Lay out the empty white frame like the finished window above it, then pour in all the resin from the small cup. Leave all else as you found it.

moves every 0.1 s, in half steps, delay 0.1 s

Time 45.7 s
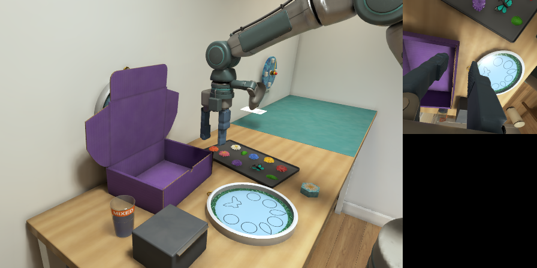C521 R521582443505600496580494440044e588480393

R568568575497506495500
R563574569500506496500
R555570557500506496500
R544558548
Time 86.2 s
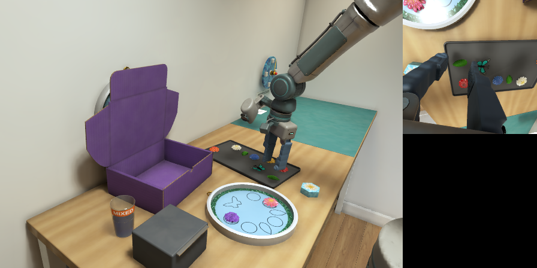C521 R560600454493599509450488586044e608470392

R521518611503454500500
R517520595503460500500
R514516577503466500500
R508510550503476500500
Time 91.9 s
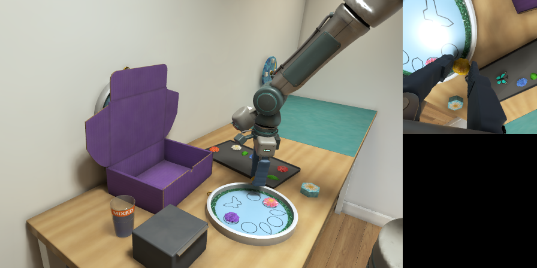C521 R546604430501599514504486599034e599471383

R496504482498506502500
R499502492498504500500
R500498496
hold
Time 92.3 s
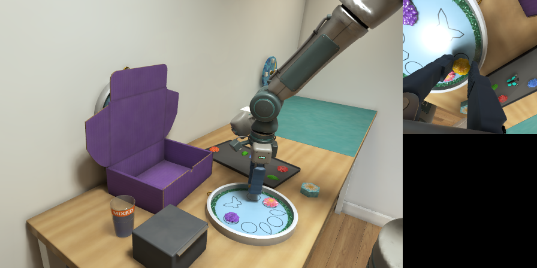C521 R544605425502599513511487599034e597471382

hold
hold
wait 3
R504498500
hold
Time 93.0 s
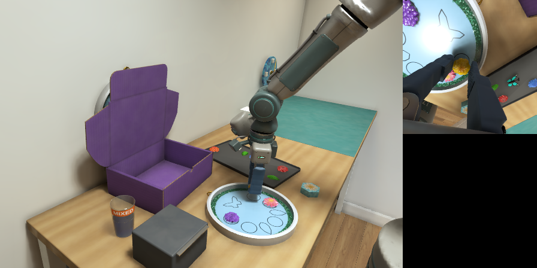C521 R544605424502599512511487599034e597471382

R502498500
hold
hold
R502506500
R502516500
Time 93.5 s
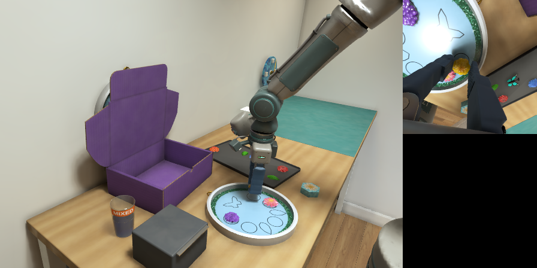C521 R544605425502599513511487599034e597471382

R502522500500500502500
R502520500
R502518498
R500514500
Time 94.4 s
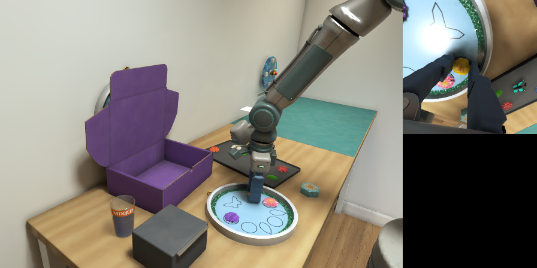C521 R544612425501599512511488599034e594474384

hold
R502498498500500500507
hold
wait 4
R502482502
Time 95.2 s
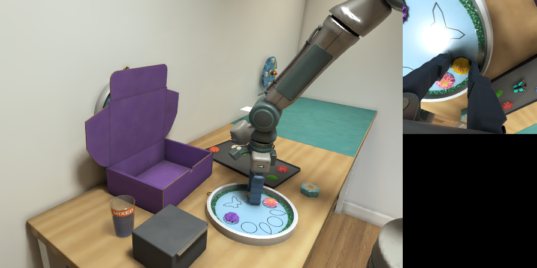C521 R544612425501599512511488599041e594474384

R502464506
R501446526500504500500
R502440552500510500503
R503454586500516500500
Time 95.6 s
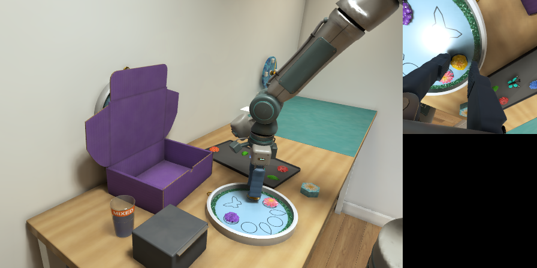C521 R544605427501599512512488599041e597472383

R503474610500520500500
R503488622500522500500
R502492622502522500500
R504496620502522500500
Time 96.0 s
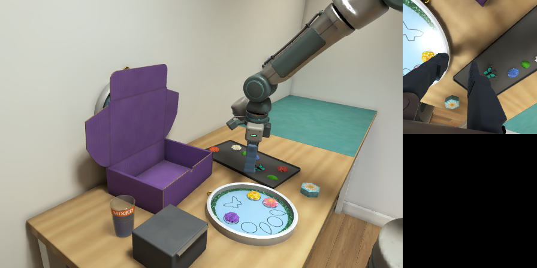C521 R544599448503599511525488596044e598475392

R503500621502522500500
R502506622502522500500
R503512621502522500500
R503518620502522499500
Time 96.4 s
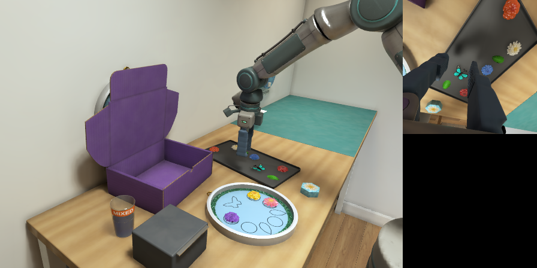C521 R544599474505599510540489591044e594484407

R501520616504522499500
R501520603504518500500
R500518582503514501500
R501510555503510501500
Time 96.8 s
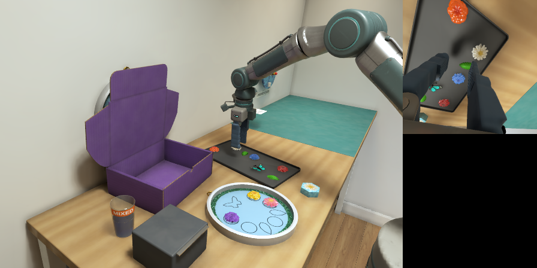C521 R545603499507599510554488583044e591499422

R500506531502506499500
R498500514
R499500507503502501500
hold
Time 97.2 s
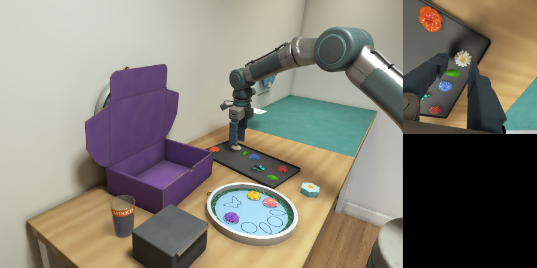C521 R545605508508599509558488581044e590507428

hold
hold
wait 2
R500496496
R497496495
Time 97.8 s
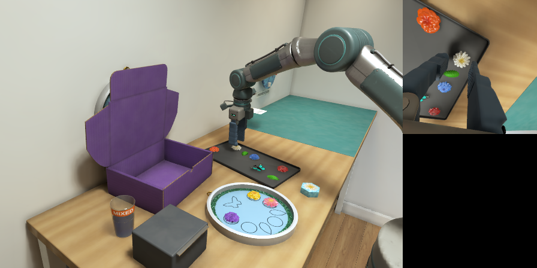C521 R545606508507599510559488580044e590507428

hold
hold
hold
R502508499
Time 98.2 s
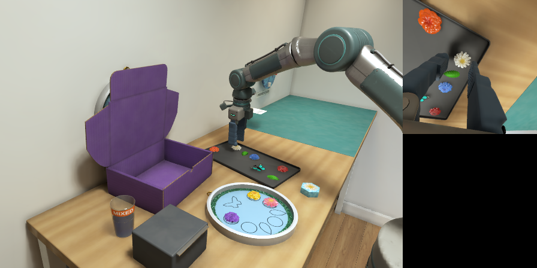C521 R544605508507599510559487580044e590507428

R501520502499500498500
R501528502
R500528500
R502520499
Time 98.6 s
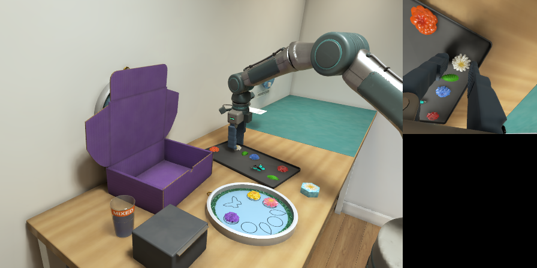C521 R544610509508599510558488580044e589510429

R501514497
hold
hold
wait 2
R501498497500500500488
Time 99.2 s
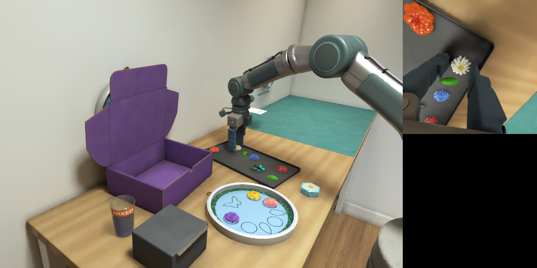C521 R544613509508599510559488580043e589511430

hold
hold
hold
hold
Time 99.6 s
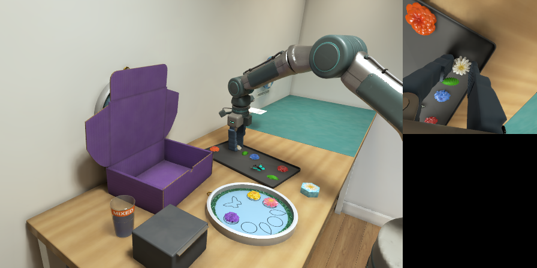C521 R544613509507599509558488580034e589512430

hold
R501480497
R501462493502498499500
R498442474502486499500
R493436447500470500500
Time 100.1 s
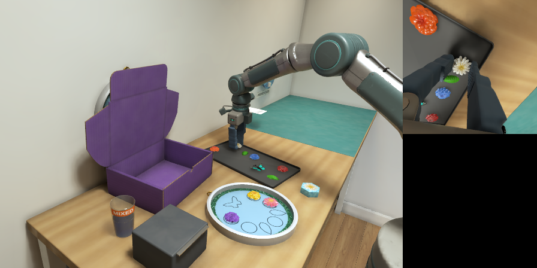C521 R545609509508599510558487580034e589509429

R490448418500452500500
R490472397500440500500
R488486389500434500500
R486488389498432500500
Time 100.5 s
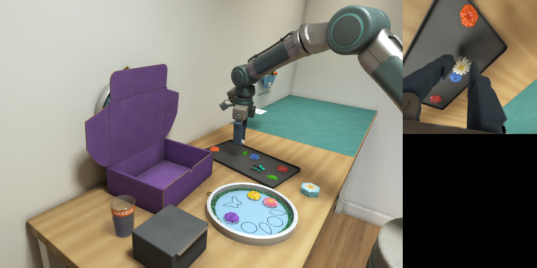C521 R543600493504599512530487595034e592494417

R486488388498432500500
R488490388498434500500
R488492386498434500500
R487494386498434499500
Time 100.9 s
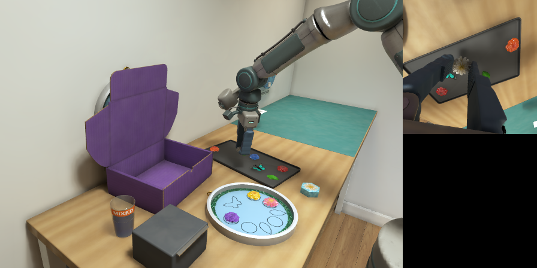C521 R540598470498599513481487597034e595481403

R486498387497434501500
R488500387497434501500
R489502389497432500500
R488502387499432501500
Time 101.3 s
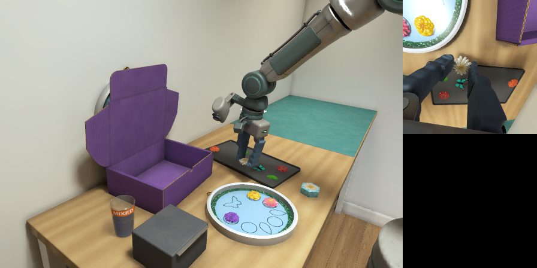C521 R537598446492599511437487576034e598474391

R487504388498434501500
R488508387497434499500
R487510388497434499500
R488512388498434500500
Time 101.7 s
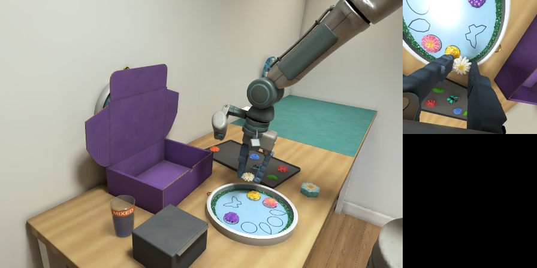C521 R535600422489599506408487537034e600470381

R489512386498432500500
R487512390498434500500
R490512400498440500500
R491512415496450501500
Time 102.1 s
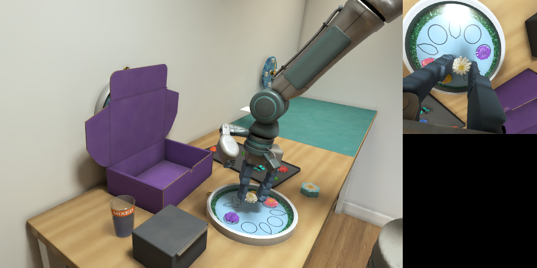C521 R533602399488599500401488489034e599468373

R495508440496464500500
R498504463498478499500
R499500481498490499500
R499500490497496501500
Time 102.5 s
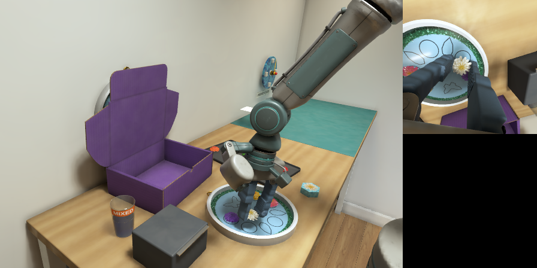C521 R531605385489599496409488461034e597468369

hold
hold
hold
hold
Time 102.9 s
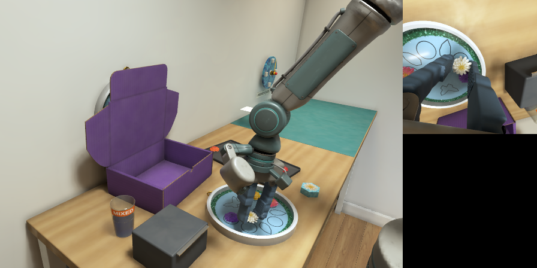C521 R531605384489599495409487460034e597468369

hold
R503496502
hold
R503498502
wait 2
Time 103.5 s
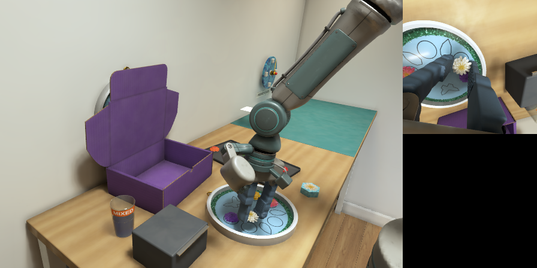C521 R531605384488599495409487460034e597468369

R503506499
R506516499
R506522499
R504520500502498501500
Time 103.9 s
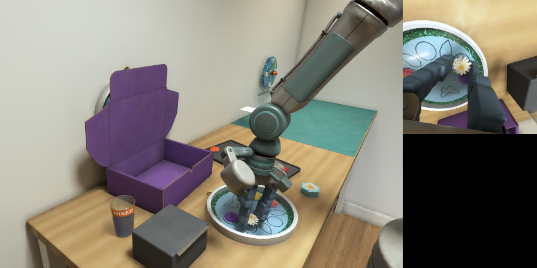C521 R532608384489599495409487460034e596469369

R503518499
R503516499
R503508499
hold
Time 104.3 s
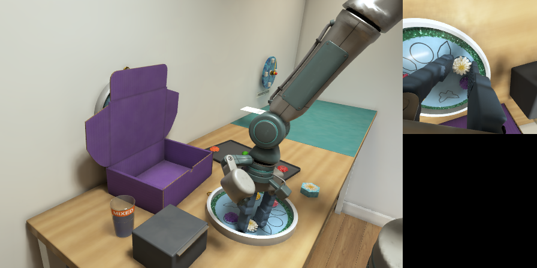C521 R532612384488599495410487459034e593471370

hold
hold
hold
R503498499500500500506
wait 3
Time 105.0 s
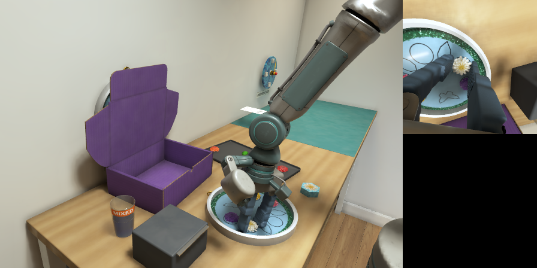C521 R532612384488599495410487459037e592471370

hold
hold
R500484500
R501466503
R504446519
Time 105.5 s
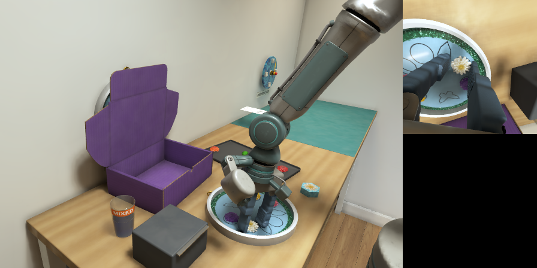C521 R532611384488599495410488459040e593470370

R510438544500498500525
R516450579501496498500
R523472604501494498500
R525488618501492498500
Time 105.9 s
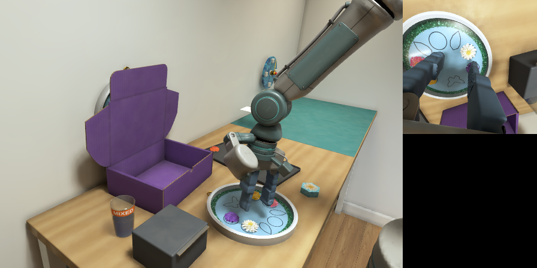C521 R533600393489599495410488458063e601467371

R526494619502492497500
R527498619502492497500
R527502617502494497500
R526508618502494497500
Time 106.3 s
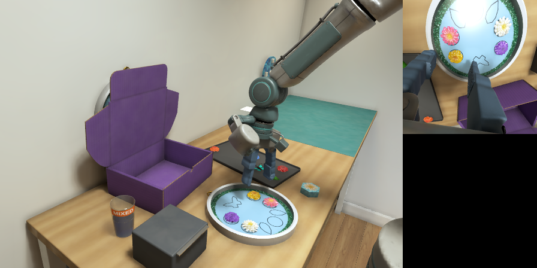C521 R538598418490599495413489452065e601469382

R526514616502492497500
R524520615504492498500
R523522611504494498500
R522522596504494498500
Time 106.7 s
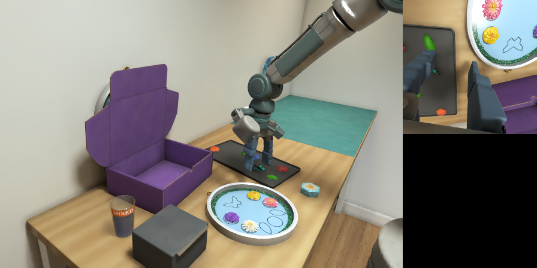C521 R543601443492600495415491448065e599475395

R518518578
R512512553503496500500
R508506532
R503502515
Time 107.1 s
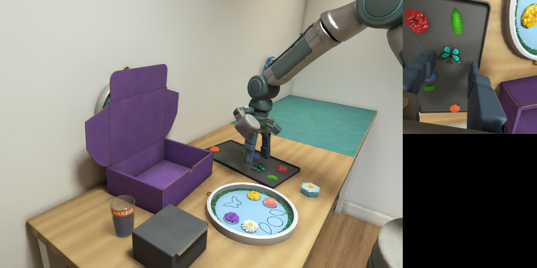C521 R546605460493600495417492445065e598481405

R502500507
hold
hold
hold
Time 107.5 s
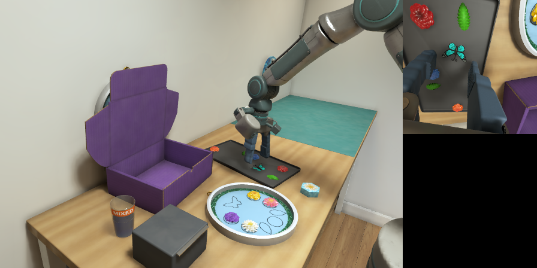C521 R547606463493600496417492444065e598483407

hold
R500498497
R498498496
hold
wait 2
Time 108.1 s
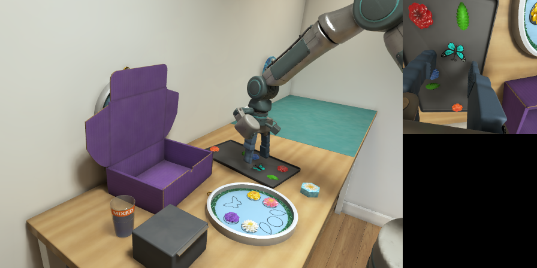C521 R546606462493600496417492444065e598482407

R507508495500498500500
R511520493500496500500
R511528493500496500500
R508530496
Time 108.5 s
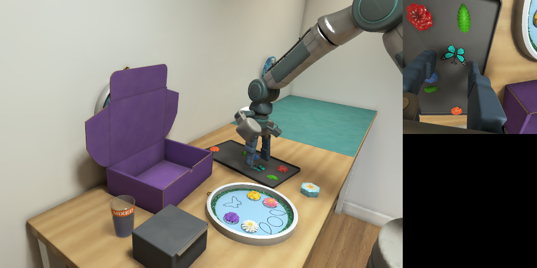C521 R548609462494600496418492443065e597483407

R504524498
R501514498
R500504497
hold
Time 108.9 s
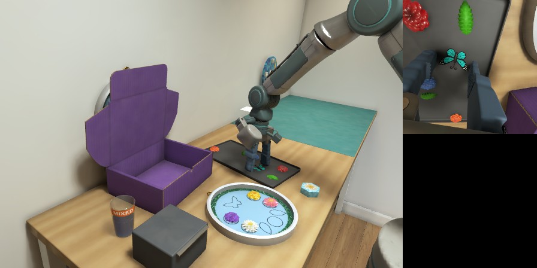C521 R548613462493600496419492442065e596485409

hold
hold
R500498497500498500488
hold
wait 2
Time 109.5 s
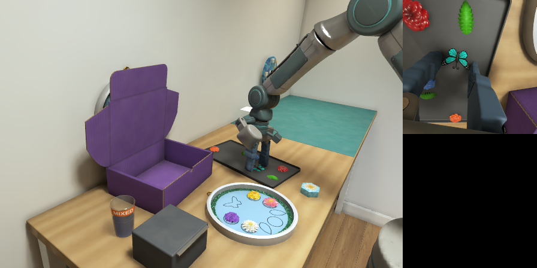C521 R548613462494600496419492442056e596485409

hold
R500498497500500500496
hold
hold
R501498498
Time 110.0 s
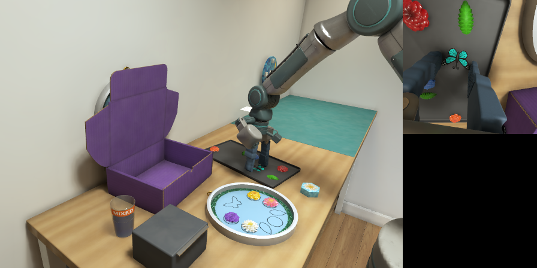C521 R548613462494600496419492442056e596485409

R501496498
R501482498
R500462494
R488440474500498500500
R477432448500494500500
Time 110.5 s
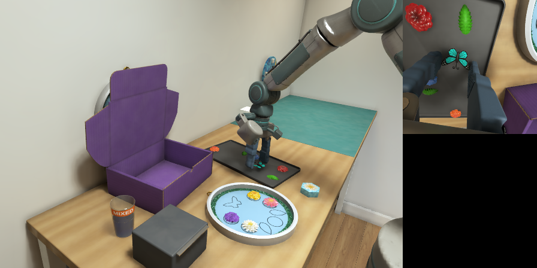C521 R548608461494600496419492442056e597483408

R460450419501488499500
R448476394499484499500
R441494384499484499500
R443500382499484501500
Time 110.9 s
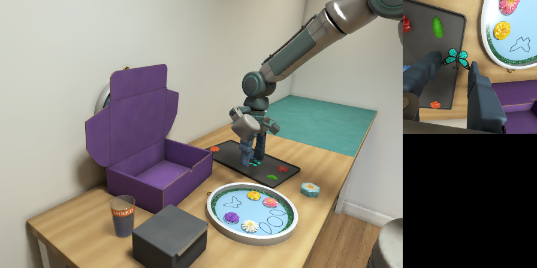C521 R539600443495600496425493435056e597477396

R444508382499484501500
R446516387499484501500
R451520400498486501500
R459520418498488501500
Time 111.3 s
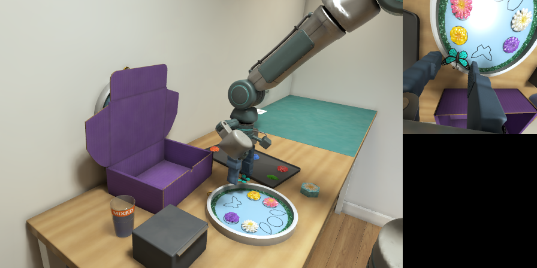C521 R527603419496600496433494426056e592475386

R473514442497492502500
R484508465497494502500
R493502483
R497500492500498500500
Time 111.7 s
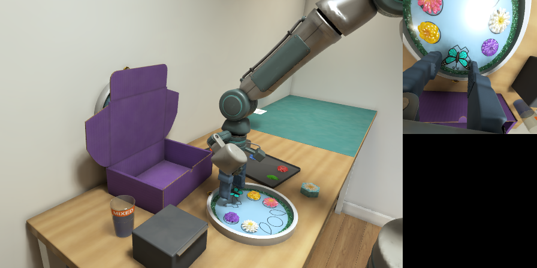C521 R522606408495600494437493422056e587476381

hold
hold
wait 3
R504498502
hold
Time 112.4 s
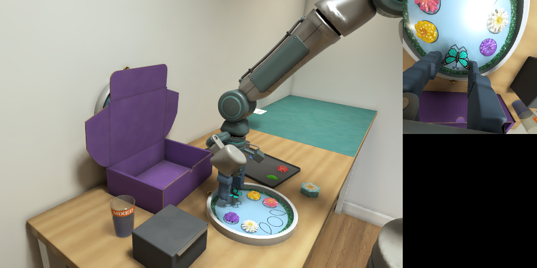C521 R521606407496600494438493422056e587476381

hold
hold
R504506499
R504514499
